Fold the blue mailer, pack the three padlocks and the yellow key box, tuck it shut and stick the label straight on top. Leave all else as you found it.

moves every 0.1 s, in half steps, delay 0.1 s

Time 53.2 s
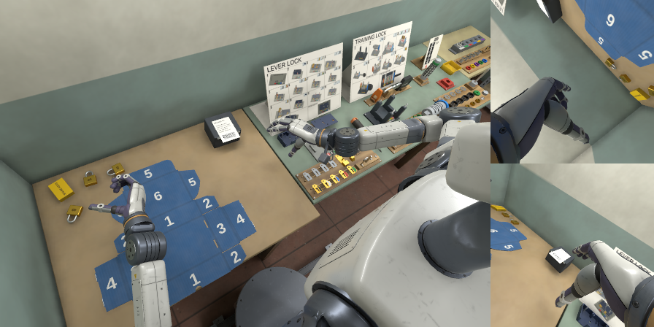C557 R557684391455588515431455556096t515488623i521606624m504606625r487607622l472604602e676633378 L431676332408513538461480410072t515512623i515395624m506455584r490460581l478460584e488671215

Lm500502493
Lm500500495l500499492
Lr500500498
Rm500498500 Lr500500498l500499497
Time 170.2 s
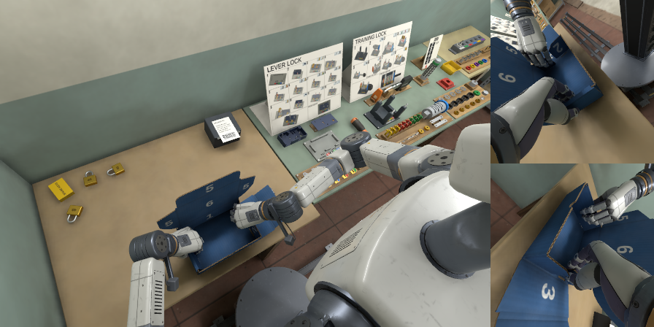C557 R527723336488589545408507461000t515539624i522552626m504551625r488549620l473548609e617669377 L484723303490599498414490450014t516459624i522430628m504430628r486433624l477455583e479664216

L492534491495498493500t501475489l498494506
L492538491496498492500
hold
hold
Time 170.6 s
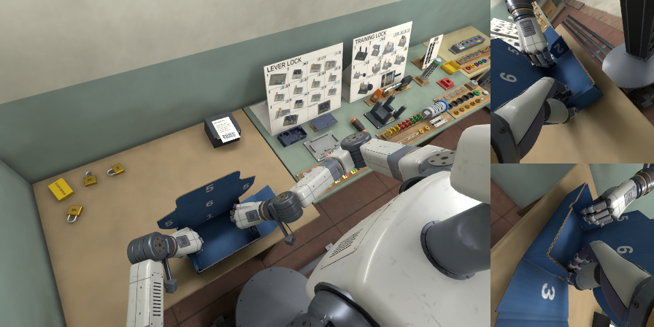C557 R527723335488589545408507461000t515539624i522552626m504551625r488549620l473548609e617669377 L484723303492600501413493450013t516458624i522430628m504430628r486432624l477452582e480664215

hold
Lt502492496m500509497r502510498l498495505
Lt502490494i499512498m500511497r502511498
Ll498498504
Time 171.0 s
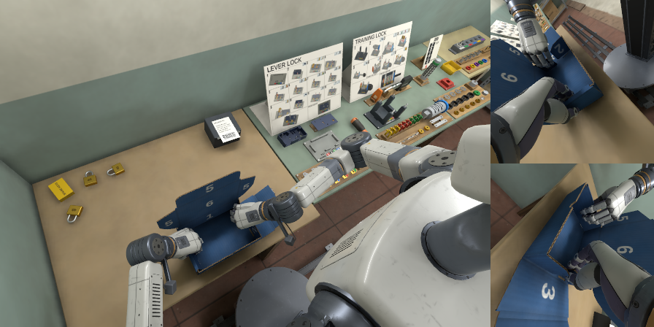C557 R527723335488589545408507461000t515539624i522552626m504551625r488549620l473548609e617669377 L484723303493600502413494450013t516460624i522432628m503432628r487434624l477452581e480664215

Lt503483491l499500503
Lt503478489l500501503
hold
hold
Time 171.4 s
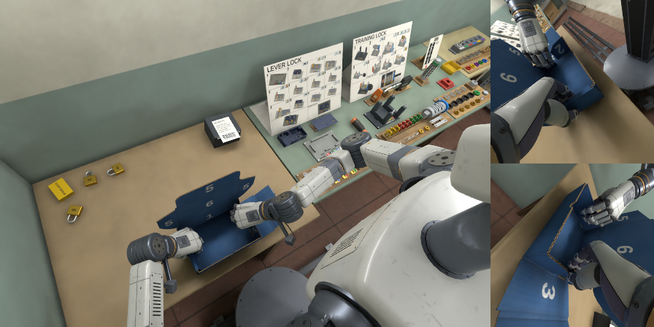C557 R527723335488589545408507461000t515539624i522552626m504551625r488549620l473548609e617669377 L484724303493600501413494450013t516461623i522433627m503434627r487436623l477454580e480664216

hold
hold
L489530488495498491500
L487530487497498485500
L487528487497496485500
